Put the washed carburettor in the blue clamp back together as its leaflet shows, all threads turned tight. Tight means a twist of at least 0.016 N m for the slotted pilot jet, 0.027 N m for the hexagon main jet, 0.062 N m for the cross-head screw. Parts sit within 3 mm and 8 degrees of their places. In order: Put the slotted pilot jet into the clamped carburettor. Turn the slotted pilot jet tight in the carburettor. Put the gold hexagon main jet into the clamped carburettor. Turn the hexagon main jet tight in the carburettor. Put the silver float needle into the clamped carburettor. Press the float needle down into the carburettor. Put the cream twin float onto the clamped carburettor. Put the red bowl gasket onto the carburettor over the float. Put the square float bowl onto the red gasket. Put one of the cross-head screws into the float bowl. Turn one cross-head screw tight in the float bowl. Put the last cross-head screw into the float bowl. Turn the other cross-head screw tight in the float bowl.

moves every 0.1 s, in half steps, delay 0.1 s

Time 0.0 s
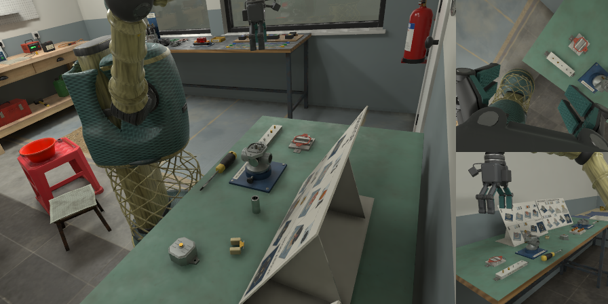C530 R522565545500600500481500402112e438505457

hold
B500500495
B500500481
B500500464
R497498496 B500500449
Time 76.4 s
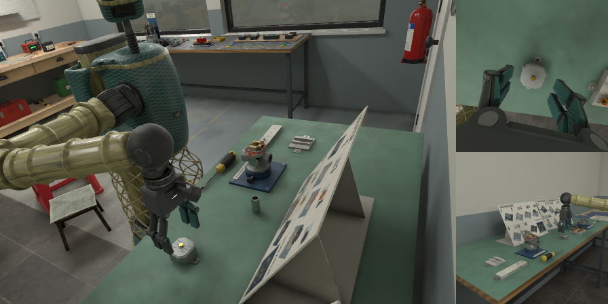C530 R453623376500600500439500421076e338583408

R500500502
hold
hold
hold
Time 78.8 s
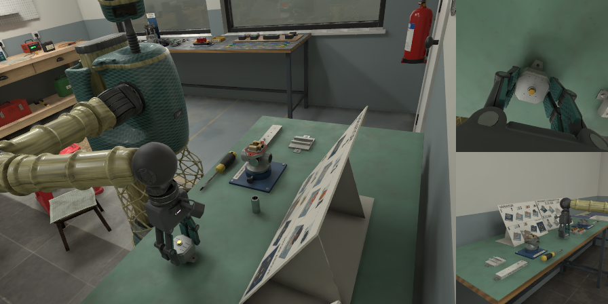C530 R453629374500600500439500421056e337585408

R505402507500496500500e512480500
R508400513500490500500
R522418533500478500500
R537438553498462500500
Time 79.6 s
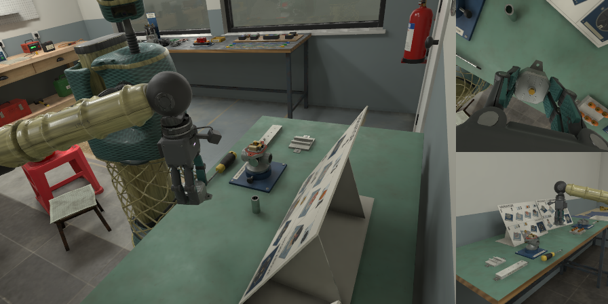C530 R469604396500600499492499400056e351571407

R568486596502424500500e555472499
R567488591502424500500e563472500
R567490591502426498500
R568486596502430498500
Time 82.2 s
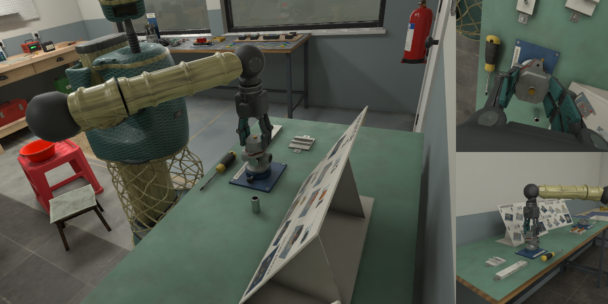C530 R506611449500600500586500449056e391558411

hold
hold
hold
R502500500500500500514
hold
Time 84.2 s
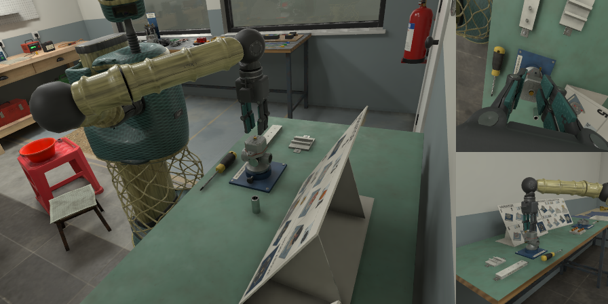C530 R510602462500600500586500449020e397553414

R526516606e564484522
R526528606e565486525
R525542600500500500500e565492525
R522552596e565496525
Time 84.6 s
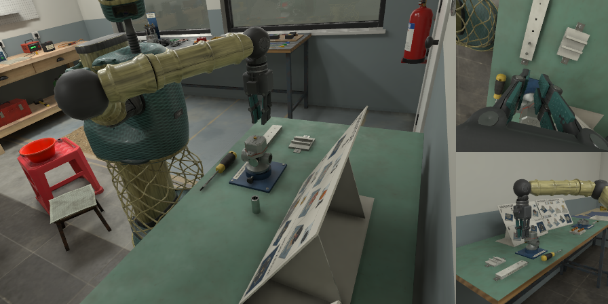C530 R516609485500600500586500449020e412549419

R520558591e565502525
R517560583e562508522
R512562560e547514514
R507560535e529516506
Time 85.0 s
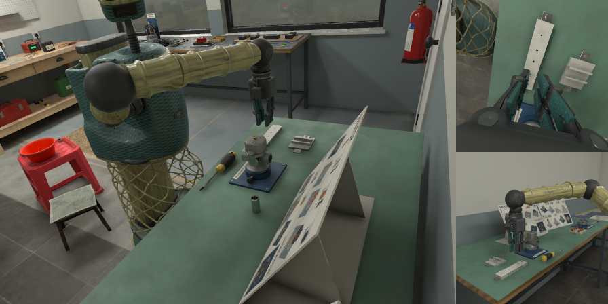C530 R519622501500600500586500449020e425550424

R502548514e516518500
R499532504e506514497
R500514500e501508496
hold
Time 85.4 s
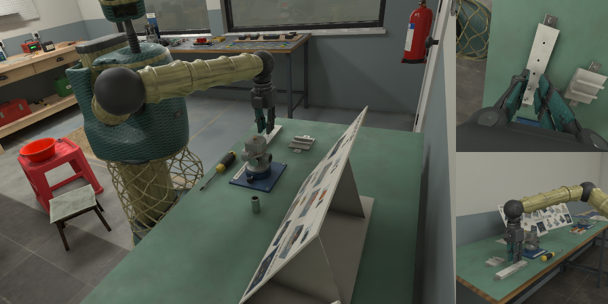C530 R519628502500600500586500449020e427553424

hold
hold
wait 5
R500512500
R500524500
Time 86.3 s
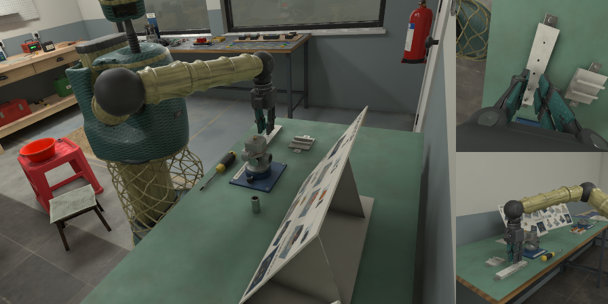C530 R519630501500600500586500449020e427553424

R500528500
R502524500
R502512500
hold
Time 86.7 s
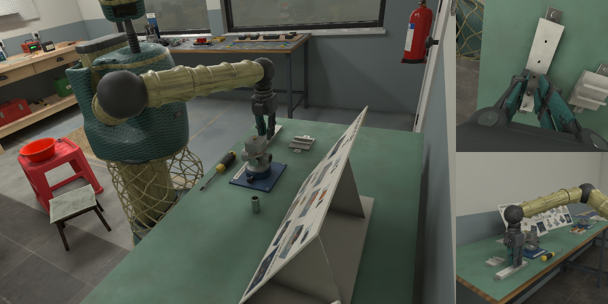C530 R519634501500600500586500449020e428555424

hold
R500500500500500500487
R500500500
hold
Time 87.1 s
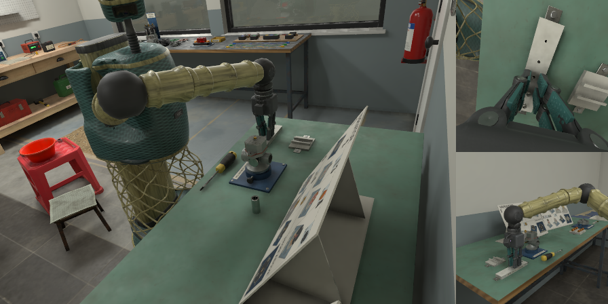C530 R519634501500600500586500449008e428555424

hold
hold
R500500502500500500497
hold
hold
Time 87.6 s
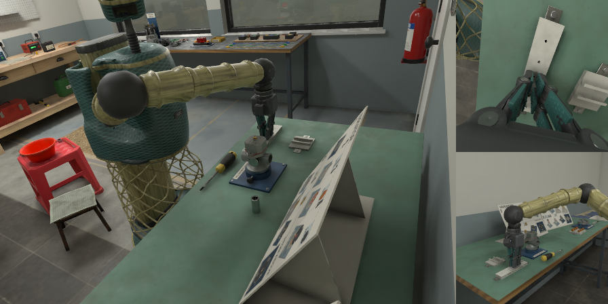C530 R519634501500600500586500449008e428555424

hold
R500486500e498498500
R500470498e492492499
R498452486500498500500e482486498
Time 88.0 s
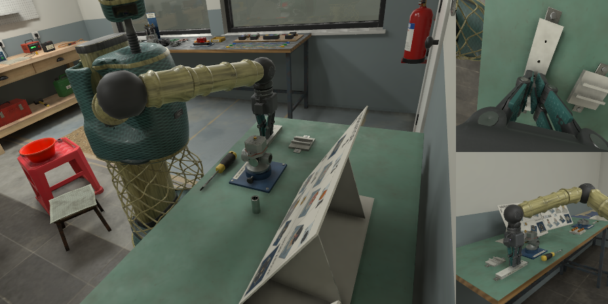C530 R519631501500600500586500449008e427554424

R496440469500494500500e469484492
R494432441500486500500e454490484
R495430417500482500500e446496479
R493432402500480500500e441500476
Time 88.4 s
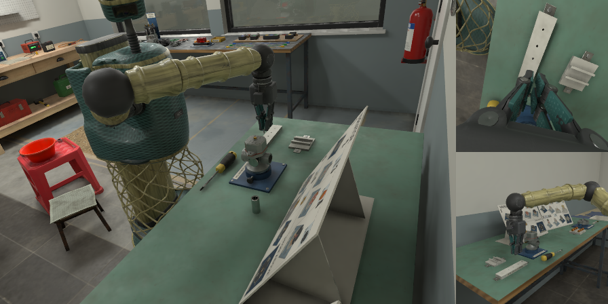C530 R518615486500600501591500459008e418552420

R489438400500480500500e441504476
R482458405498486500500e443510476
R479480413498492500500e448514479
R482496435e462512485
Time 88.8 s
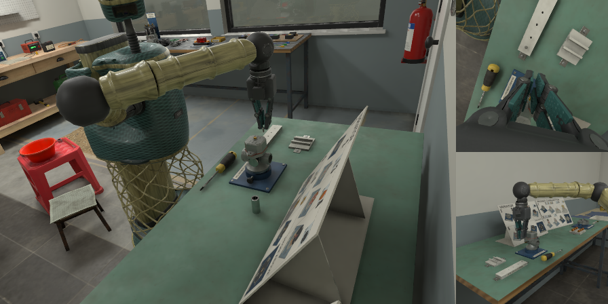C530 R515607468500600500594500467008e405554415

R487502462e477510491
R494502485
hold
hold
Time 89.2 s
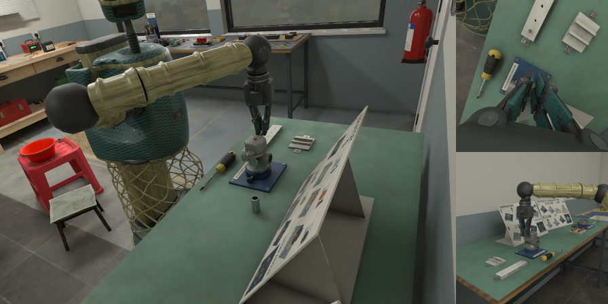C530 R513608463500600500595500468008e402556414

hold
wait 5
R498506500500498500500
R496514497
R496516497
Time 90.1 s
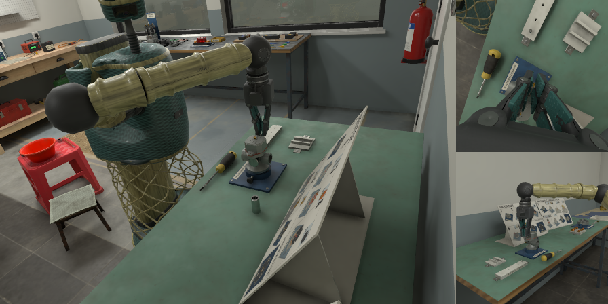C530 R513609462500600500595500468008e401556414

R498514498
R500514500
R502512502
hold
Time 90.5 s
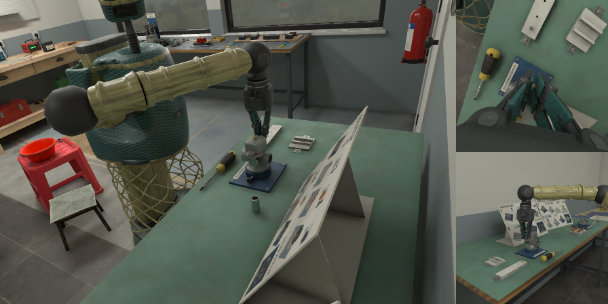C530 R513612462500600500595500468008e401557413

hold
R504502501500524502500
R508502497500546502500e508494503
R511502495500556500500e506494503
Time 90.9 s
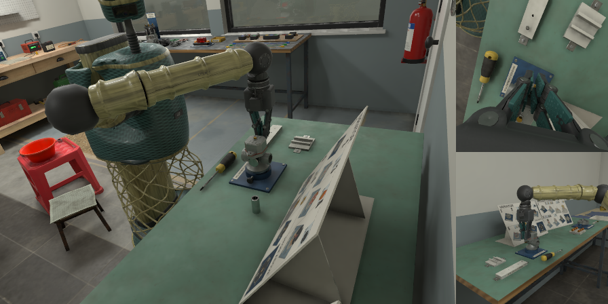C530 R513612462500600500588500453008e402556414

R509502495500552500500e502494502
R506502497500532500500e502496502
R502502500500510500507
R501500506500490500500
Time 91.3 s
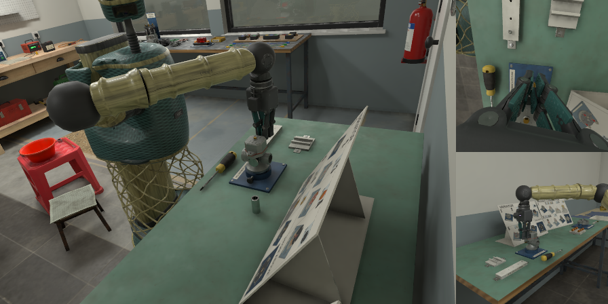C530 R515612461500600500574500433011e403555414

R502498512500478500500
R502496516500474498500
R498498518500474500485
R492500513500484500500
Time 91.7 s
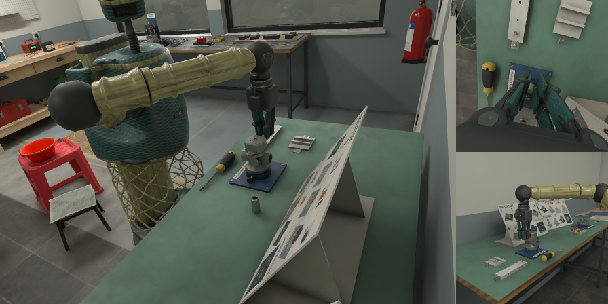C530 R514612464500600500586500448003e404555415

R491502509500494500500
R487502504
R490502503
R492502497
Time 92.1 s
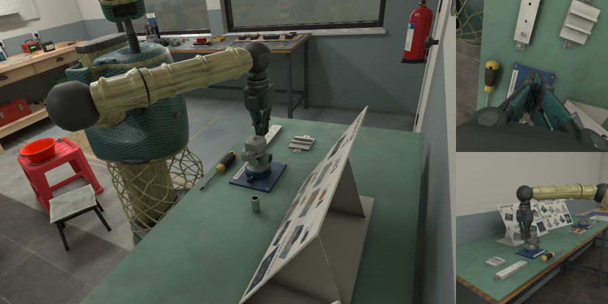C530 R512613465500600500586500449000e402555414

R497500492
R508500487e502506498
R520500483e512508500
R525500479
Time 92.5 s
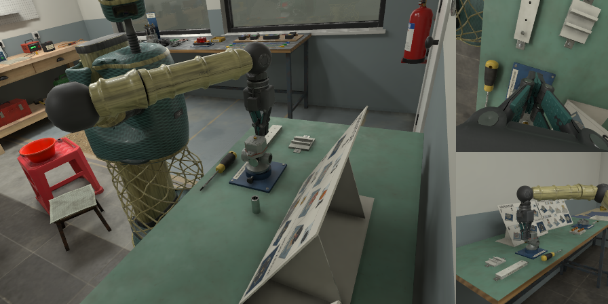C530 R514613463500600500586500449000e403556414

R523500479
R518498488
R510498499
R493500509
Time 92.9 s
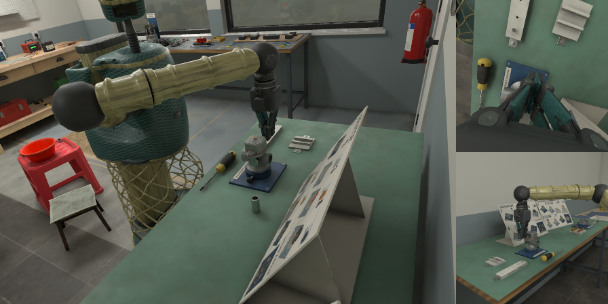C530 R518613461500600500586500449000e406555415

R478498517
R480500514
R491504505
R500506502
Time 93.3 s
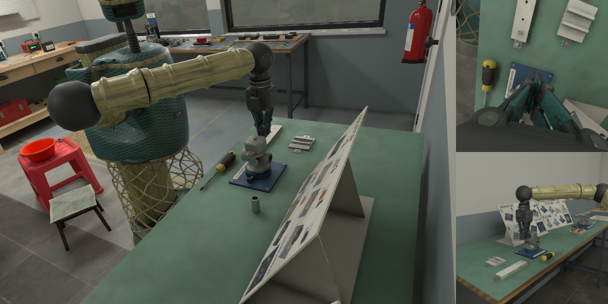C530 R514613464500600500586500449000e403555414

hold
hold
R493500507
R487500510e491508495
R488500502
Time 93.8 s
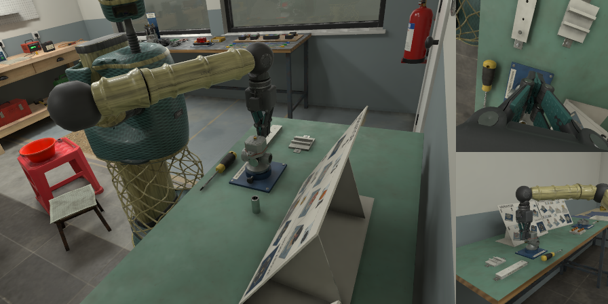C530 R513613464500600499586500449000e402555414

R495502491
R508502487
R518504482
R523504477
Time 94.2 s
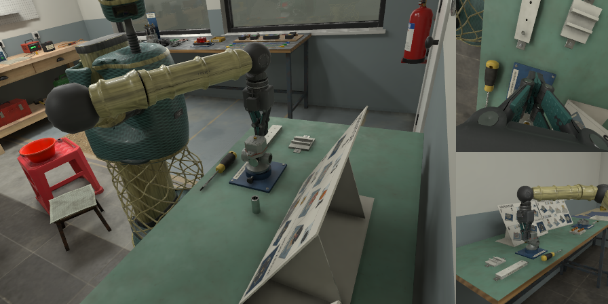C530 R513613464500600500586500449000e403556414

R525502477
R518500486
R510498499
R484498516e490502497
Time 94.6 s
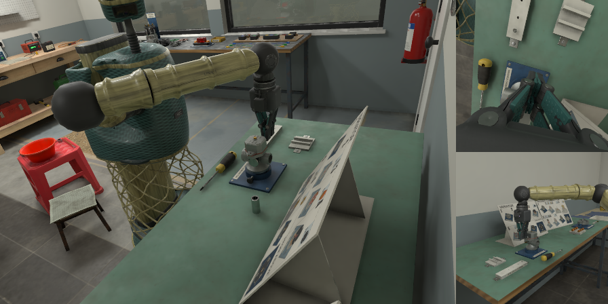C530 R517613461500600500586500449000e405555415

R462500527
R466500514
R486502496
R508504487
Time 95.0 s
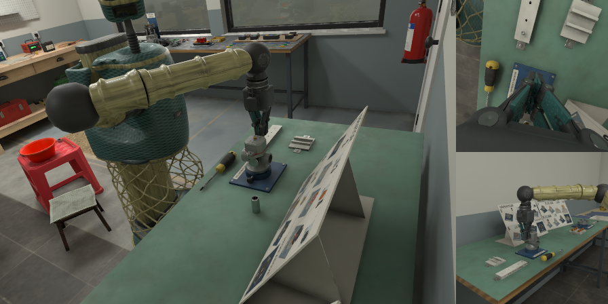C530 R512613465500600500586499449000e401556414

R521506481
R529506476
R534508472
R520502486
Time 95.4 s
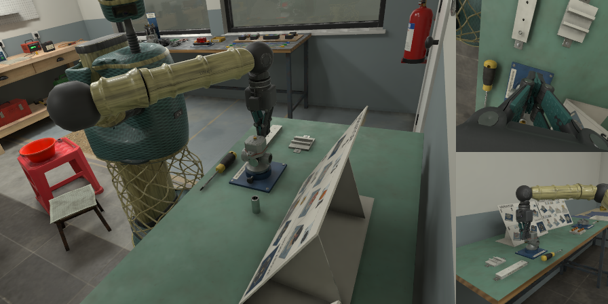C530 R516613462500600500586500449000e405555415

R508500501e508506499
R484500516
R462500525
R466500514
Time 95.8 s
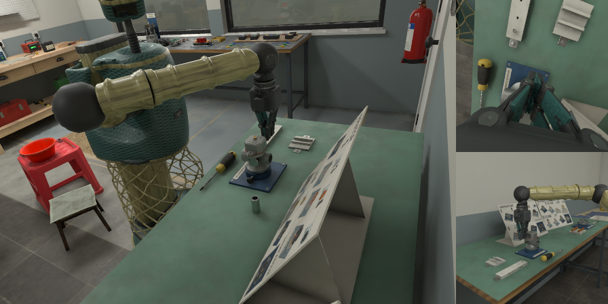C530 R515613463500600500586500449000e403555414

R488502496
R510506485
R521506481
R527506475
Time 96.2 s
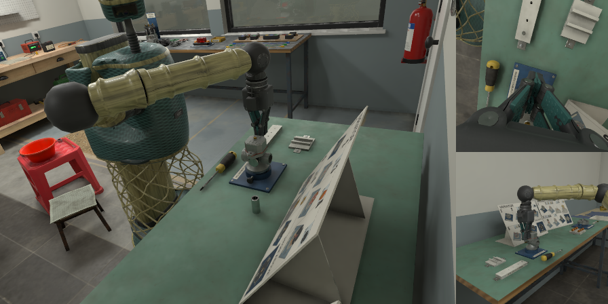C530 R514613464500600500586500449000e403555414

R525506477e516508502
R518502488
R510500499
R486500514
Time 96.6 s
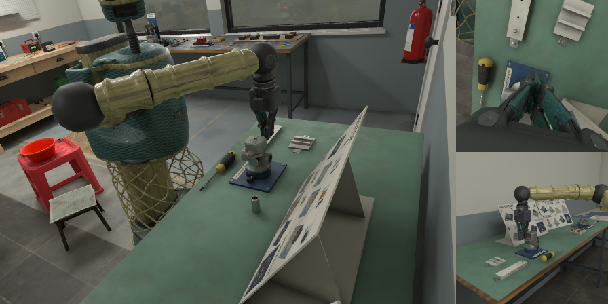C530 R517613461500600500586500449000e405556415

R462500525
R466500514
R488502496
R510504485e503510496
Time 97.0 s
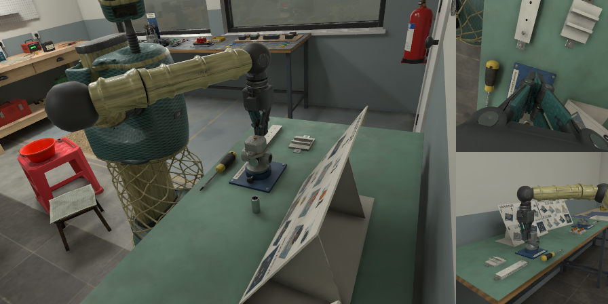C530 R512613465500600500586500449000e401555414

R521504481
R527506475
R525504477
R518500488
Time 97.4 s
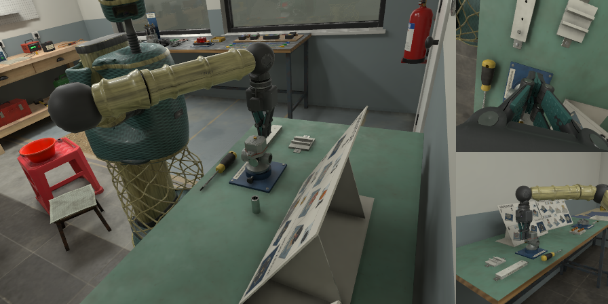C530 R516613462500600500586500449000e405556414

R510500499
R484500514
R464500526e477502493
R468500514
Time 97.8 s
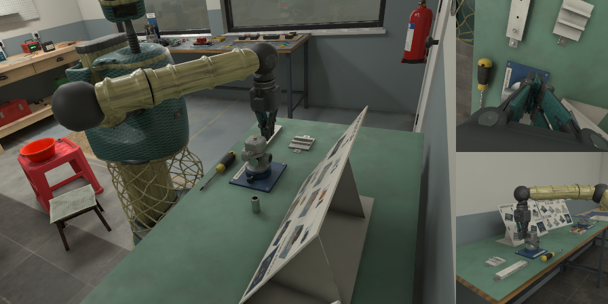C530 R513613464500600500586500449000e403555414

R488502496
R508504487
R521504481
R527506475
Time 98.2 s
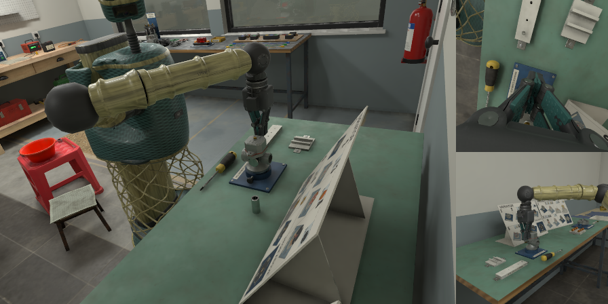C530 R513612464500600500586500449000e403556414

R527506475
R518502486
R510498499
R484500514e493506495
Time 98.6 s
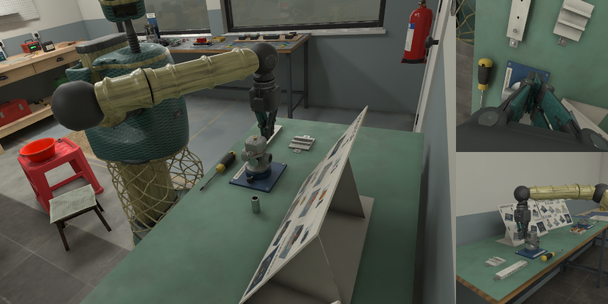C530 R517613461500600500586500449000e405555415

R462500525
R468500514
R488502496
R508504487
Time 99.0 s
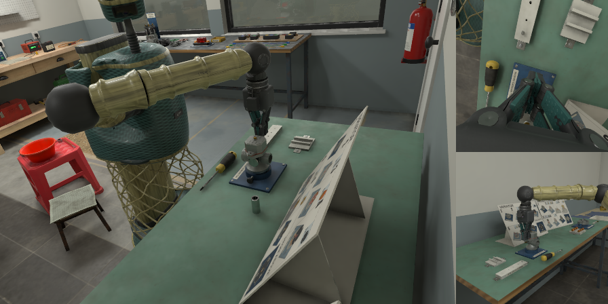C530 R512613465500600500586500449000e402556414

R519504480
R527504477
R527504475
R520500486
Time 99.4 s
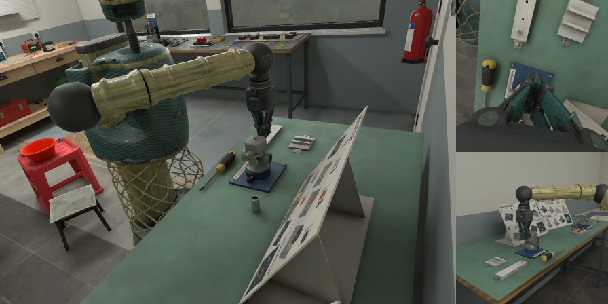C530 R516613462500600500586500449000e405556414

R510498497
R484500514e490502497
R462500527e477504493
R468500514
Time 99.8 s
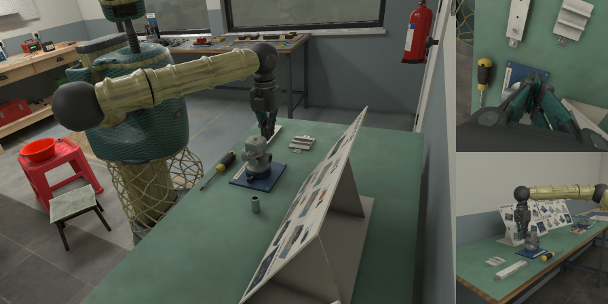C530 R515613463500600500586500449000e403556414

R488502496
R510504487
R520504483
R529506476
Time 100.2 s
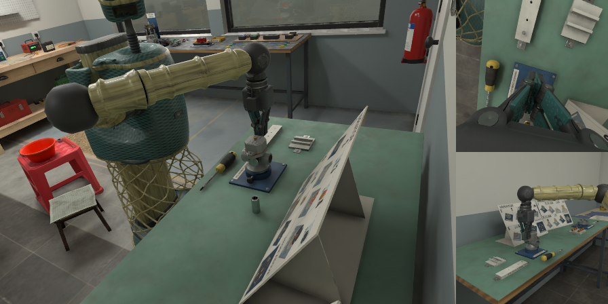C530 R512613464500600500586500449000e403556414

R529504476
R520500486
R510498499
R484498516e491504495
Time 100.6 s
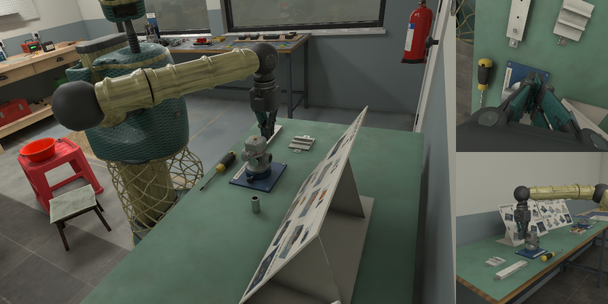C530 R517613461500600500586500449000e405555415

R462500527
R468500514
R488502496
R508504487
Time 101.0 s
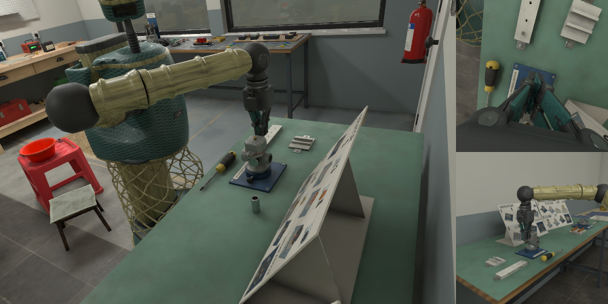C530 R512613464500600500586500449000e402556414

R521504481
R529504476
R529504476
R518502488
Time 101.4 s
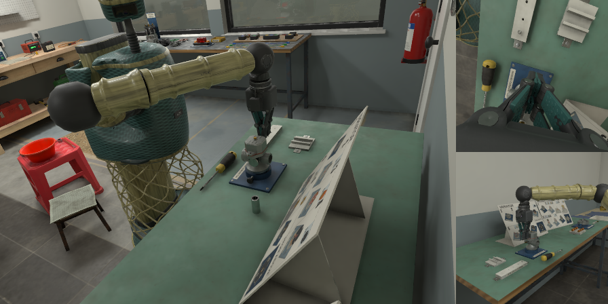C530 R516613462500600501586501449000e405555414

R512498498
R508498501
R506498503
Re504508499
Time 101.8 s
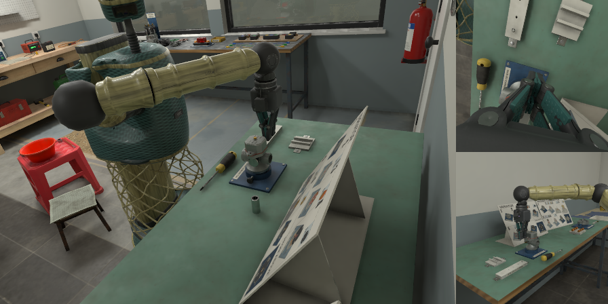C530 R518613461500600500586500449000e406555415

hold
hold
R487496510500490500517
R475496519500482500500
